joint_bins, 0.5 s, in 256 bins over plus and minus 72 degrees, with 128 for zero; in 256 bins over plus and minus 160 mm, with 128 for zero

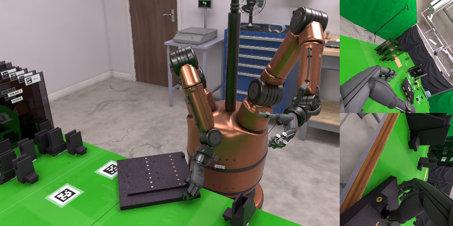R joints -33 62 2 111 64 -47 -101, 465 49 21, 30 -58 -76, 73 65 -21, 52, tips 13 6 105, 17 71 105, 3 70 105, -10 65 102. L joints 45 1 9 134 -59 -53 131, 460 320 356, 72 -67 18, -68 -63 38, 80, tips 13 7 104, 18 -85 105, 3 -86 105, -10 -86 102. Torso joints 94. Camera 1243 542 768, -74 -52 -42, -56 83 -4

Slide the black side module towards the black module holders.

128 126 128 129 130 128 126 244 126 104 129 129 147 129 128 143 129 128 141 128 109 132 142 137 192 147 101 138 128 116 128 128 136 128 128 134 128 128 136 128 128
